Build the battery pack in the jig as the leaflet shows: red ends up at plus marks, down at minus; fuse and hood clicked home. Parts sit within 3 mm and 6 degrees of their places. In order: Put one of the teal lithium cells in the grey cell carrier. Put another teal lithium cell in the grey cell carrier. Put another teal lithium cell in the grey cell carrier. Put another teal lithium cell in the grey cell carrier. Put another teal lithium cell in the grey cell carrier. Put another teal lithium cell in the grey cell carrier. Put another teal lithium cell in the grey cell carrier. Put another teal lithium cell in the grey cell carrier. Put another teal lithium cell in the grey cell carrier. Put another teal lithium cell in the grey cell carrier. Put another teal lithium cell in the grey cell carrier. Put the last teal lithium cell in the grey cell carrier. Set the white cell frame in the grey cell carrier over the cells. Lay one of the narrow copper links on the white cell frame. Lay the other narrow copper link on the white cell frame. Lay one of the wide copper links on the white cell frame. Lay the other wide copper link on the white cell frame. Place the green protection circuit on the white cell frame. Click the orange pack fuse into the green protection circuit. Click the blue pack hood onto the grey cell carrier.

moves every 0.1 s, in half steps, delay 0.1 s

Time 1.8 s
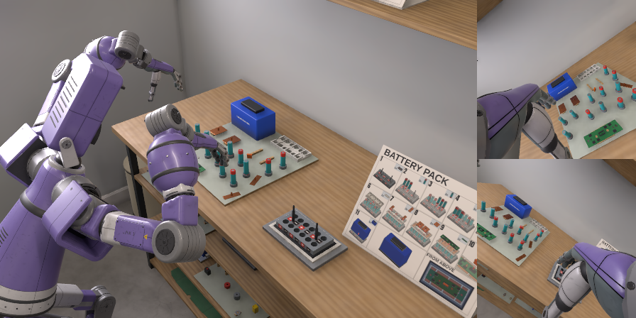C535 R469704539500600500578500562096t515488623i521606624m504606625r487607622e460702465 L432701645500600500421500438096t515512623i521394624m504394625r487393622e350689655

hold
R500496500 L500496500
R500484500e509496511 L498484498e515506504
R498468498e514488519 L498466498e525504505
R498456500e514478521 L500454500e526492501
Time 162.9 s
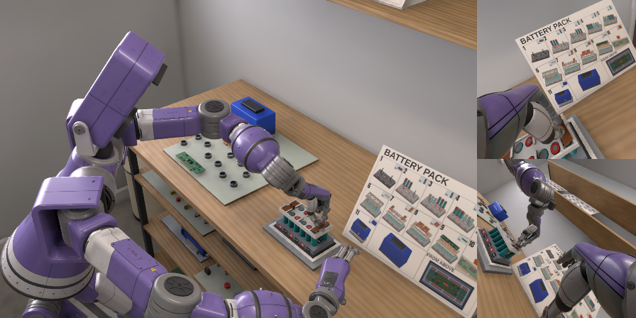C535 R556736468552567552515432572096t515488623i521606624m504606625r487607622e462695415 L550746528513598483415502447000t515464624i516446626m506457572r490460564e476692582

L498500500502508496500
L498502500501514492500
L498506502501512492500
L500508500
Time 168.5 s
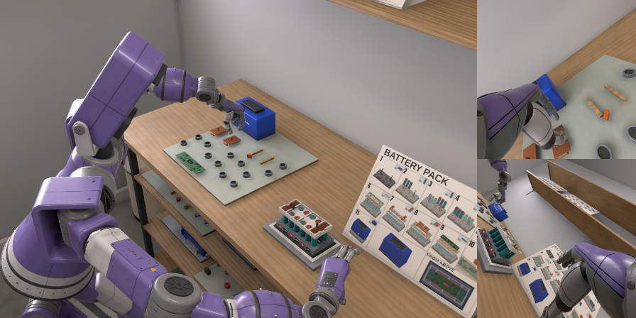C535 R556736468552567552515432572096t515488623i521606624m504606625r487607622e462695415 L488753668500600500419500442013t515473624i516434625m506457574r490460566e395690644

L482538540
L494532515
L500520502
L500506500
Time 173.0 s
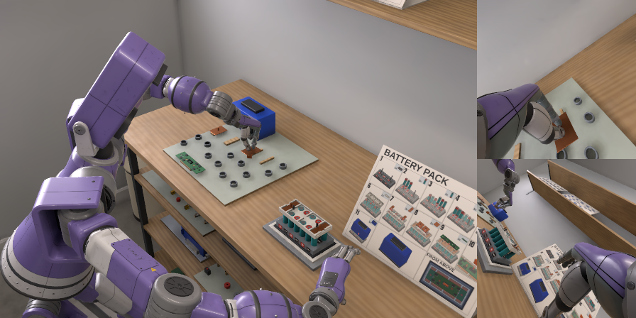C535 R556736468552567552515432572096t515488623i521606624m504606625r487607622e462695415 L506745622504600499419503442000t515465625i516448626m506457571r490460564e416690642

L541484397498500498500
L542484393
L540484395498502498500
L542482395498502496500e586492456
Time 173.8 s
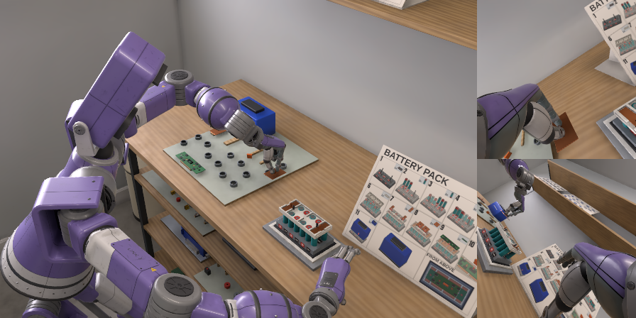C535 R556737468552568552516432572096t515488623i521606624m504606625r487607622e462695415 L523739581508600496418504442000t515465625i516448626m506457571r490460564e447688628

L542486395e572494423
L542492393500502496500e569498416
L542496395e561500415
L537508403e553506416
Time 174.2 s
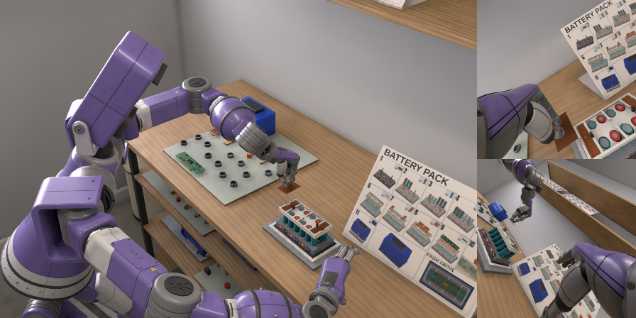C535 R556737468552567552515432572096t515488623i521606624m504606625r487607622e462695415 L533737556509599495418505443000t515465625i516448626m506457571r490460564e466688608

L531518420498500498500e540510427
L521530451
L508536481
L502530498
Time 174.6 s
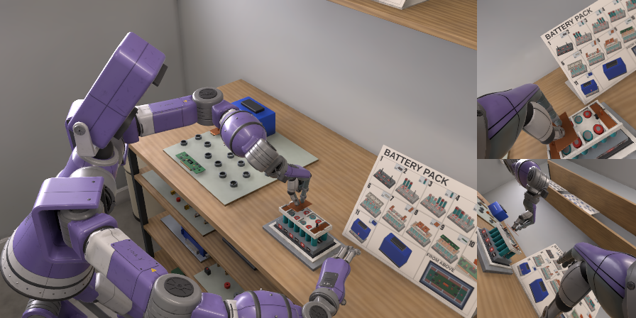C535 R556736468552567552516432572096t515488623i521606624m504606625r487607622e462695415 L538742545510599495418505443000t515465625i516448626m506457571r490460564e471691597

L500518500
L498512500
L498510502
hold
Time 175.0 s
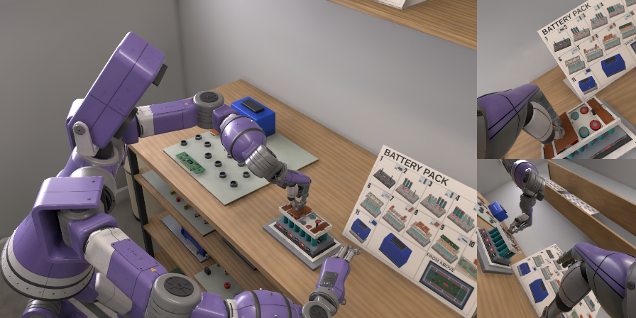C535 R556736468552567552515432572096t515488623i521606624m504606625r487607622e462695415 L537745545510599494418505443000t515465625i516448626m506457571r490460564e471692597

hold
hold
L500500500498502498500
hold
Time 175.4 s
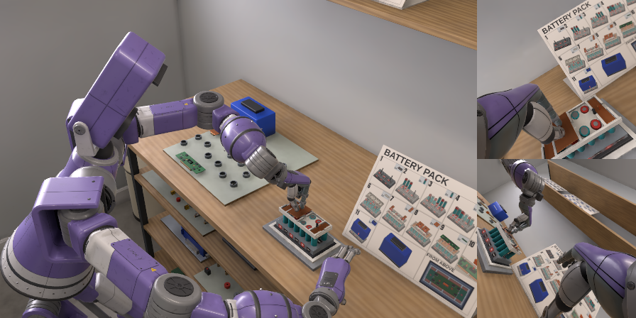C535 R556736468552567552515432572096t515488623i521606624m504606625r487607622e462695415 L537746545510599494418505443000t515465625i516448626m506457571r490460564e471693597

L500504500498502498500
L500506500
L498506502
L496504502
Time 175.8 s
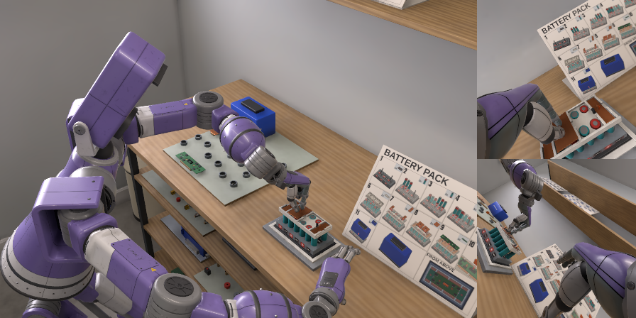C535 R556736468552567552515432572096t515488623i521606624m504606625r487607622e462695415 L538746545511599493417505444000t515465625i516448626m506457571r490460564e471693598

hold
L498502502
L500502500504500504500
L502502498509500505500
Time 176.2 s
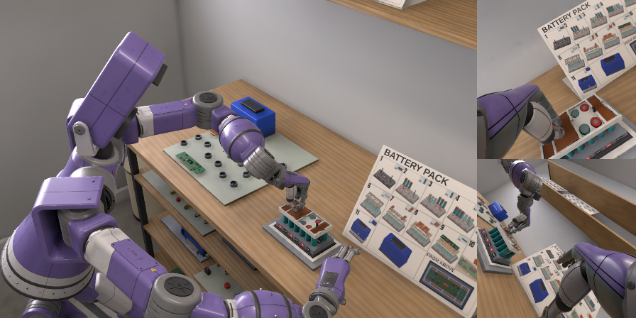C535 R556736468552567552515432572096t515488623i521606624m504606625r487607622e462695415 L537747546511599493417505444000t515465625i516448626m506457571r490460564e470694599

L504502496511500507500
L504502496511500509500
hold
hold
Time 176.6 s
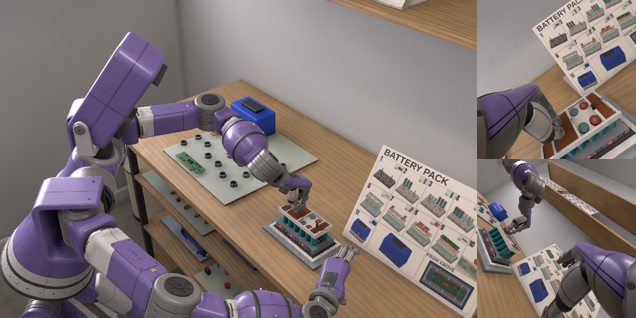C535 R556736468552567552516432572096t515488623i521606624m504606625r487607622e462695415 L537748545505600500417505444000t515465625i516448626m506457571r490460564e472693594

hold
hold
L500502500i500502499
Lt500499500i500501500
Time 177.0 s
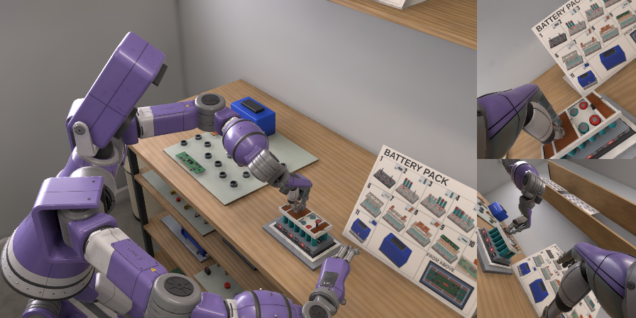C535 R556736468552567552515432572096t515488623i521606624m504606625r487607622e462695415 L537747545506600500417505444000t515465625i516448626m506457571r490460564e472693594

L500502500t500501500i500499500
Lt500501500i500498501
Lt500501500i499497501
Lt500502499i499496500
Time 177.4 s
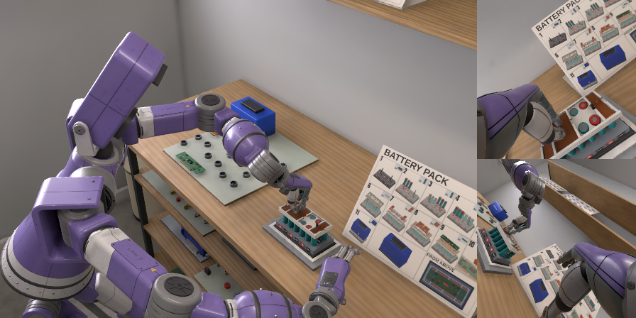C535 R556736468552567552515432572096t515488623i521606624m504606625r487607622e462695415 L537748545506600500417505444001t515467625i516447626m506457571r490460564e472693594

Lt500505500i499493500
L500498500t500509500i498486500m500500502r500500501
L500488500t500506500r500500502
L498474504t500501500i499492498m500500502
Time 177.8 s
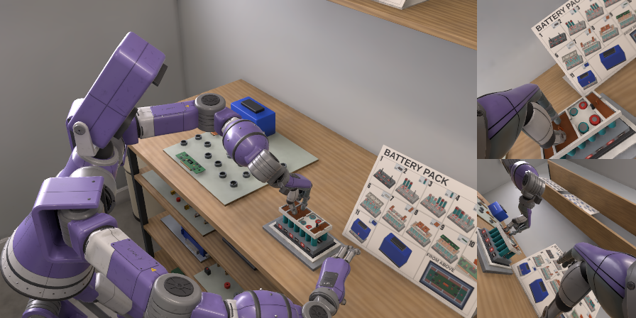C535 R556736468552567552515432572096t515488623i521606624m504606625r487607622e462695415 L537747545506600500417505444014t515475625i515436627m506457573r490460565e472693594

L491464523i500497499
L479462547r500500501e479474547
L468474574t500499500e464478573
L460484593e451486586
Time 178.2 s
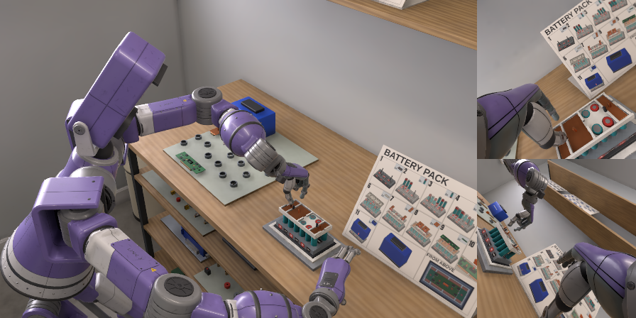C535 R556736468552567552515432572096t515488623i521606624m504606625r487607622e462695415 L535740551506600500417505444013t515474625i515434626m506456574r490460566e470690599

L455498600e442498589
L455498602500498502500e435496584
L455504600500498504500
L457506601
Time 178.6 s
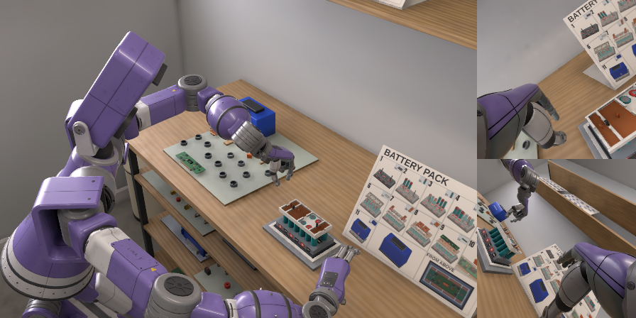C535 R556736468552567552515432572096t515488623i521606624m504606625r487607622e462694415 L524740575505600501417505444013t515473625i515434626m506456574r490460566e455688621

L455510604
L457508599500500502500
L455510602
L457510599500498502500e413498548
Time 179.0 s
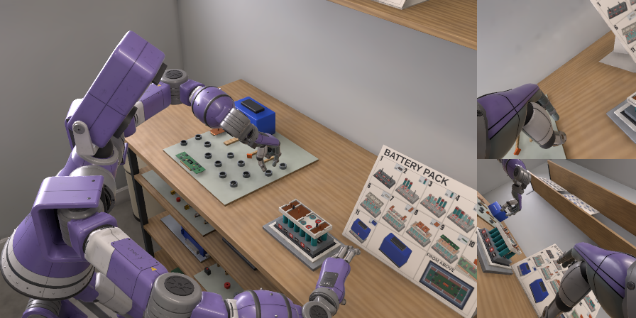C535 R556736468552567552515432572096t515488623i521606624m504606625r487607622e462695415 L516741593504600501417504444013t515473625i515434626m506456574r490460566e442689632

L455510600e412498540
L455508602e409502534
L455508600498500502500e409504528
L455510600e412502522
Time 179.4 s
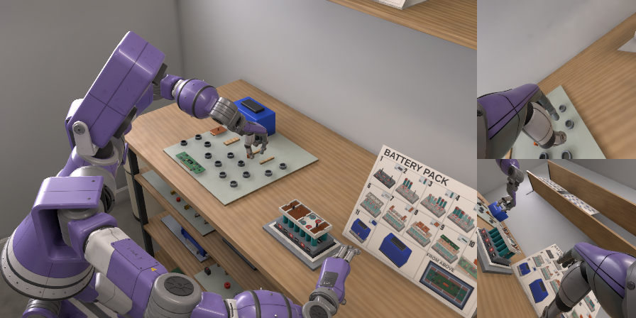C535 R556736468552567552515432572096t515488623i521606624m504606625r487607622e462695415 L507743614504600501418503443013t515473625i515434626m506456574r490460566e423689640

L455510604500498502500
L457510599
L457510601
L457508599
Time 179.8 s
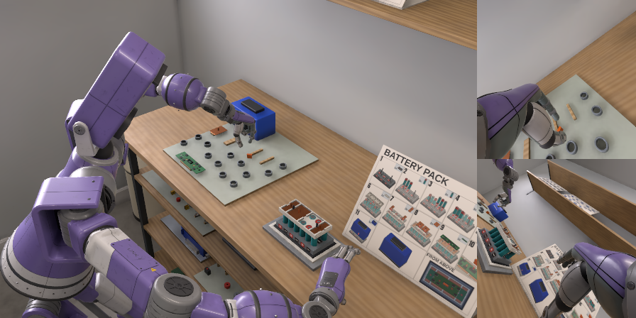C535 R556736468552567552515432572096t515488623i521606624m504606625r487607622e462695415 L496746637502600500418502443013t515473625i515434626m506456574r490460566e402690644

L455508602500500502500
L455510600
L455512602500498502500
L457510601
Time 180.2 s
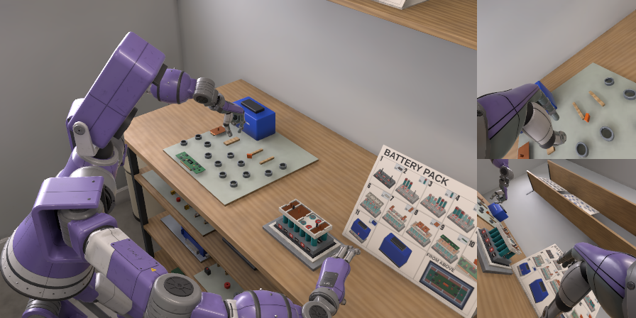C535 R556736468552567552515432572096t515488623i521606624m504606625r487607622e462695415 L488747656501600500418501443013t515473625i515434626m506456574r490460566e393690644

L455512602e472502499
L457516597e480504498
L457520599500498500500e490506499
L457524597
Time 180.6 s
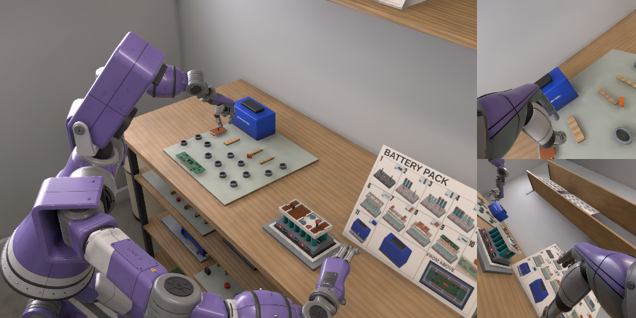C535 R556736468552567552515432572096t515488623i521606624m504606625r487607622e462695415 L479750676501600500418501442013t515473625i515434626m506456574r490460566e387690643

L461532585
L471536566
L482536540
L494532515
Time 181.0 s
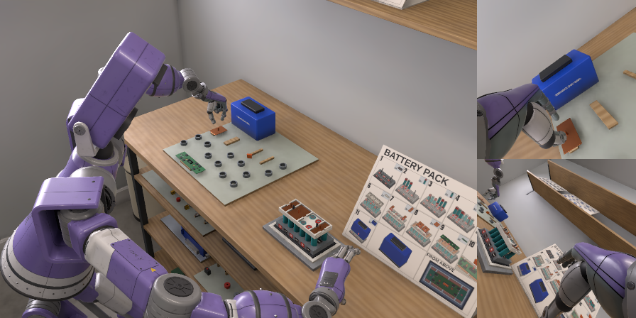C535 R556736468552567552515432572096t515488623i521606624m504606625r487607622e462695414 L471757693501600500419500441013t515473625i515434626m506456574r490460566e388690643

L500518502
L500508500
hold
hold
L502510498500500502500t500496500i500503500
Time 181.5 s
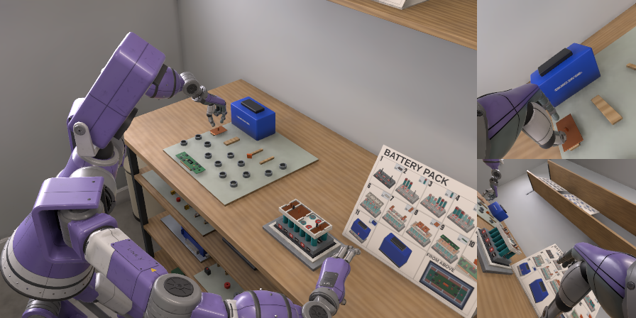C535 R556736468552567552515432572096t515488623i521606624m504606625r487607622e462695414 L471760694501600500419501441013t515473625i515434626m506456574r490460566e390691643

L504522496t500494500i500505500
L504526496t500494500i500506500
L502520498t500494500i500506500
L500512500t500495500i501506500
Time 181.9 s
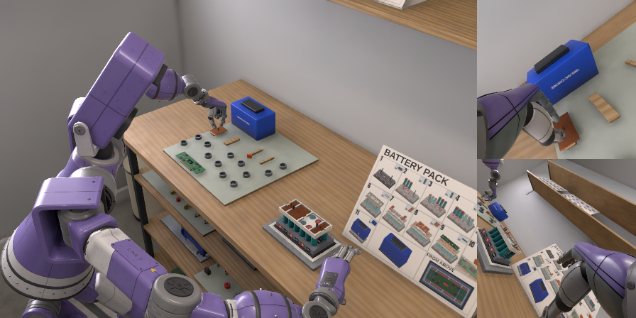C535 R556736468552567552516432572096t515488623i521606624m504606625r487607622e462695414 L472764693500600500419500441006t515468625i515438626m506457574r490460566e391691644

L500506500t500495500i501506500
L500504500t500495500i501506500
L500502500i500506500
Lt500497499i500503499r500500499
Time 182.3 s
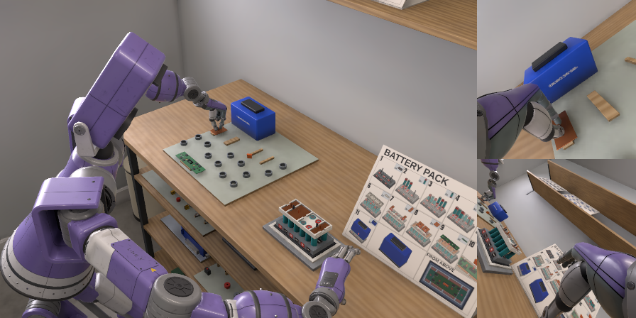C535 R556736468552567552515432572096t515488623i521606624m504606625r487607622e462695414 L472765693500600500419500441000t515463625i516444626m506457574r490460566e392691644

Lt501497498i501503498m500500499r500500498
Li500501499m500500498
Li500500499m500500498r500500498
hold
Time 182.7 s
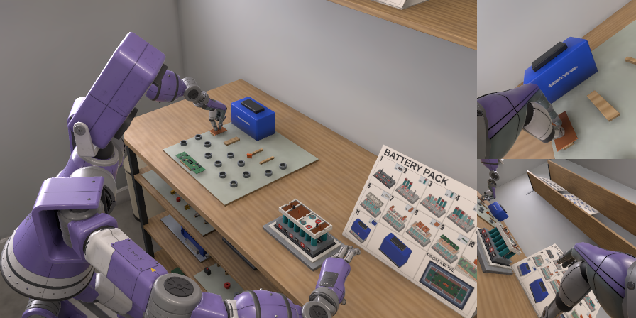C535 R556736468552567552515432572096t515488623i521606624m504606625r487607622e462695414 L472765693500600500419500441000t515464625i517447626m506456573r490460564e392691644

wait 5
L500496500
L500492500
L500486500
L500484500
